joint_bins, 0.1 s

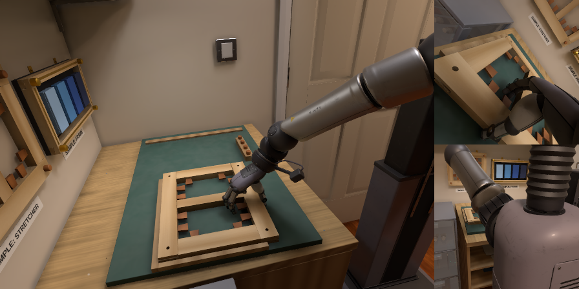R joints 148 48 -100 103 -75 37 92, -8 -637 26, 0 1 -100, -2 -100 -1, 65, tips 13 -7 103, 20 70 104, 5 72 104, -8 34 53. Torso joints 717. Base. Camera 437 -761 449, -88 13 -46, 19 98 -8

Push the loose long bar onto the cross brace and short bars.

129 128 128 128 127 127 129 153 128 127 129 128 128 128 128 128 128 128 128 128 128 128 128 128
